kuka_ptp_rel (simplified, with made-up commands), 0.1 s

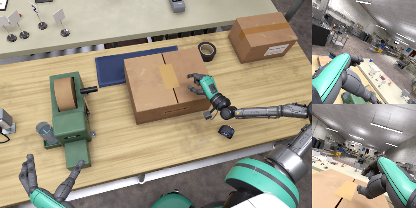R joints 34 110 -76 125 -49 -50 162, 427 -482 271, 78 -3 -62, 56 -40 73, 18, tips 15 24 125, 15 70 125, 6 44 75, -10 40 66, -21 39 59. L joints 48 24 -11 137 23 -92 95, 464 121 586, 63 -72 -29, -77 -61 -18, 96, tips 15 12 123, 21 -106 124, 4 -106 125, -13 -107 122, -28 -104 102. Torso joints 423. Camera 219 106 1202, 24 -39 -89, -77 -64 7

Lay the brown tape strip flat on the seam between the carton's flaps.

R: PTP_REL {A1 0.26, A2 1.68, A3 -0.33, A4 0.20, A5 -0.99, A6 0.72, A7 1.75}
R: GRIP(24.7)
R: SET_thumb({thumb_x 0.0, thumb_y -5.8, thumb_z 0.0})
R: SET_index({index_x 0.0, index_y 6.0, index_z 0.0})
